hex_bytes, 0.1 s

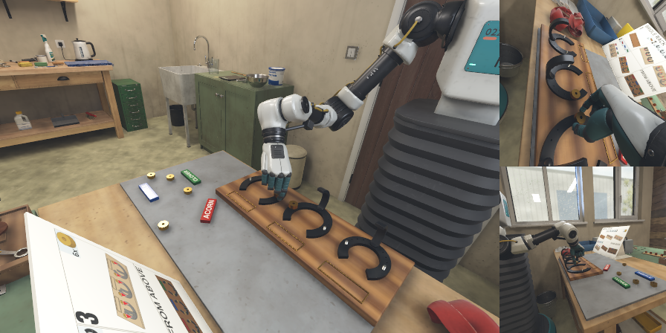R 100 391 543, 0 100 0, 11 0 -99, 14, tips 17 26 125, 15 65 126, 7 45 70, -10 41 61, -22 41 56. Base. Camera 447, 2 50 87, 100 -5 0

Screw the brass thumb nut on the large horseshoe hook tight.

800800800800800800DA47B181E80584A7E6804800800800800800800800800800800800800
